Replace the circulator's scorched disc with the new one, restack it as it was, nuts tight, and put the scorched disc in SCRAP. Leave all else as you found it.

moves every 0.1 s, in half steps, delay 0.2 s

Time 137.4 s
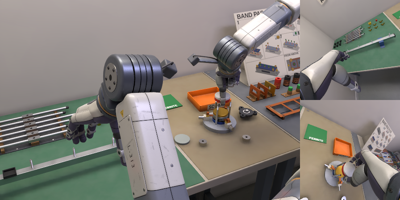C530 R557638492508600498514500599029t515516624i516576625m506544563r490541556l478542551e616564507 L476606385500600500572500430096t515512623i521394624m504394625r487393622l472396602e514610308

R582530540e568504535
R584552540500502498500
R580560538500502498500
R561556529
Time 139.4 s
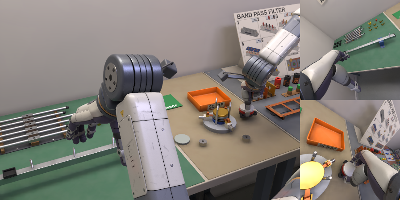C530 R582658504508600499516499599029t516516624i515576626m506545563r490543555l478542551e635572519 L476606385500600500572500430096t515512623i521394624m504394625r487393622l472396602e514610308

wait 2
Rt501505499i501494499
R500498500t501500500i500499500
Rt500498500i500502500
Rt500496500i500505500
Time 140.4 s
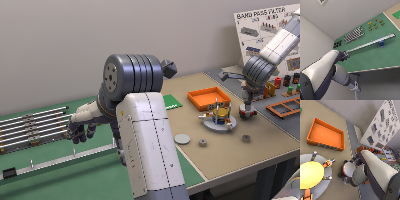C530 R582658504508600499516500599036t515512625i515581626m506545563r490543556l478542551e636573519 L476606385500600500572500430096t515512623i521394624m504394625r487393622l472396602e514610308

R500466500m500500505r500500507l500499504
R488442495500500496500i500499500m500501504r500499505
R471424487498500492500r500500504l500499502e481454477
R443424475497500488500r500500502
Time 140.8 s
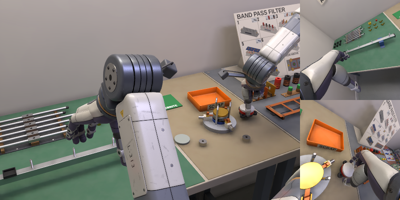C530 R582655504508600499516500599038t515510625i515584626m506543572r490541562l478540557e637571519 L476606385500600500572500430096t515512623i521394624m504394625r487393622l472396602e514610308

R420434464497500482500l501500501
R408450457497498478500e399468439
R406458455497498478500e397468427
R422476464497498482500e415484436
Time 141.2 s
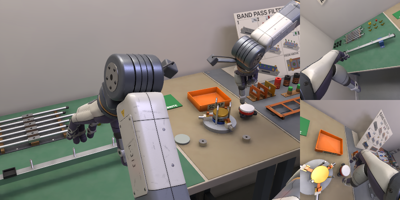C530 R572640500516599498516500599038t515510625i515583626m506544574r490540566l478539559e628563513 L476606385500600500572500430096t515512623i521394624m504394625r487393622l472396602e514610308

R451508476
R477524489498500496500
R492518500
R498506502500500500500
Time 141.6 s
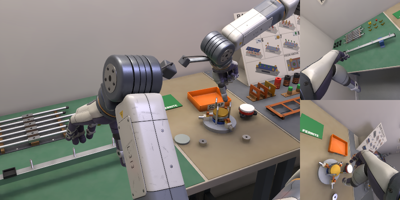C530 R557636492529596496515500599038t515510625i515583626m506544574r490540566l479539559e611560501 L475606384500600500572500430096t515512623i521394624m504394625r487393622l472396602e514610308

hold
hold
R500508500
R500518500
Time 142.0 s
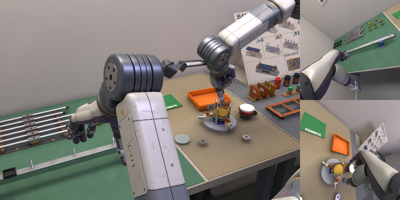C530 R556638492529596495515500599038t515510625i515583626m506544574r490540566l479539559e609562501 L476606385500600500572500430096t515512623i521394624m504394625r487393622l472396602e514610308

R502532500
R500540500
R500546500
R500548500
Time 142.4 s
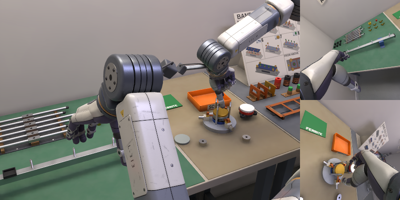C530 R556641492529596495515500599038t515510625i515583626m506544574r490540566l479539559e608564501 L476606385500600500572500430096t515512623i521394624m504394625r487393622l472396602e514610308

R500542500
R500534500
R500524500
R500518500
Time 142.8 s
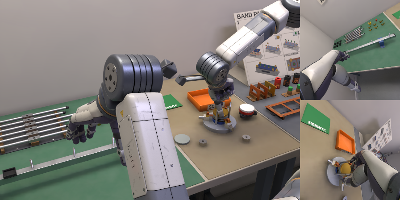C530 R556651492529596495515500599038t515510625i515583626m506544574r490540566l479539559e606569502 L476606385500600500572500430096t515512623i521394624m504394625r487393622l472396602e514610308

R500510500
hold
hold
hold
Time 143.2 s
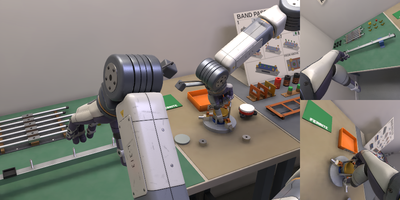C530 R556654492529596495515500599038t515510625i515583626m506544574r490540566l479539559e605571502 L476606385500600500572500430096t515512623i521394624m504394625r487393622l472396602e514610308

Rt500504500i500496500
hold
Rt500504500i500496500
Rt500504500i500494500
Rt500504500
Ri500494500
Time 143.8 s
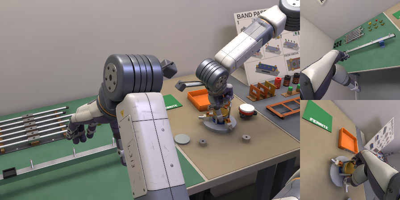C530 R556655492529596496515500599032t515514625i515579626m506544574r490540566l479539559e605571502 L476606385500600500572500430096t515512623i521394624m504394625r487393622l472396602e514610308

Rt501501500i501496500
Rt501506499i501492499m500500499r500500498l500500499
Rt501510499i502488498m500500497r500500497l500500497
Ri501489498
Rt500511499i501488498m500500497r500500497
Rm500500497r500500497l501501498
Rm500500497l501501498
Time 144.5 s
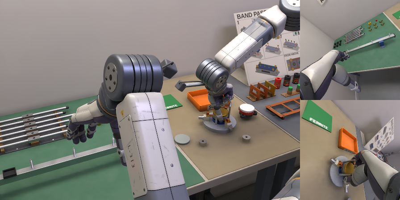C530 R556655492529596496515500599029t515516625i515576626m506544571r490540563l479539557e605571502 L476606385500600500572500430096t515512623i521394624m504394625r487393622l472396602e514610308

Rm500500497r500500497l501501498
Rm500500497r500500497l500500498
R500498498
R500484498m500500497r500501497l500500498
R500468498
R500456500
